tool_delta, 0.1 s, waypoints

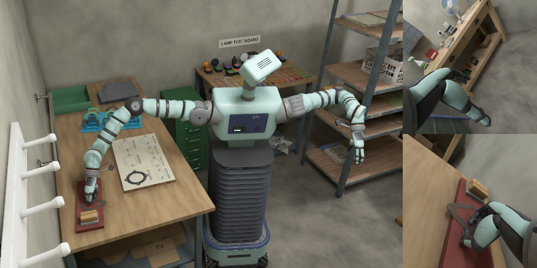R -474 1111 1152, 0 100 0, -16 0 -99, 3, tips 15 27 90, 16 48 91, 5 36 61. L 706 948 1284, 0 100 0, -8 0 100, 81, tips 13 10 103, 18 -89 104, 3 -89 105. Base. Camera 1126, 1 54 84, 100 -1 0

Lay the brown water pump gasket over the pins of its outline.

R500499490500500499497t501504499i501497499m500500496 L500500500500500500500 B500500500
